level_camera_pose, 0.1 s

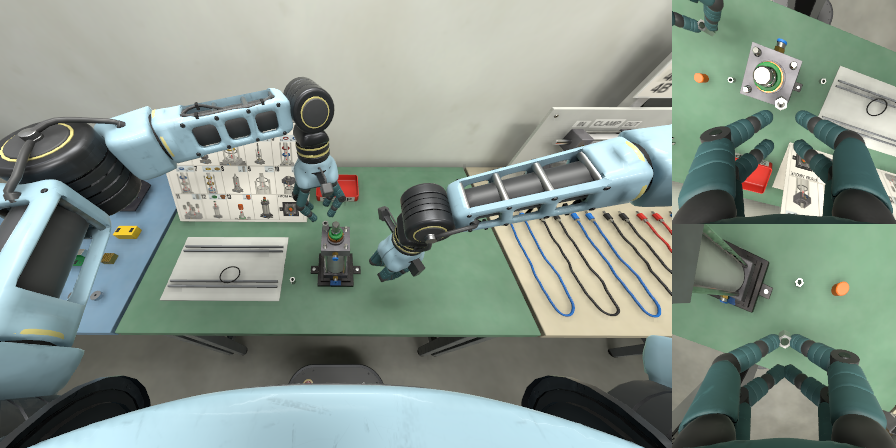R 122 482 222, -3 100 8, 92 0 39, 7, tips 19 -11 130, 19 13 131, -19 6 128, -19 -5 128. L -36 404 331, 3 99 -13, -95 -1 -30, 22, tips 18 19 131, 19 -19 131, -19 -19 131, -19 19 131. Base. Head 0 54. Camera 622, 0 81 58, 100 0 0
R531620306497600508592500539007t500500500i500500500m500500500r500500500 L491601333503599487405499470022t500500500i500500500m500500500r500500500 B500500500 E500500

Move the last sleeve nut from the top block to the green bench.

R530637305498600508596500530000t500513494i500478489m500487493r500513493 L493604331501600491402499480022
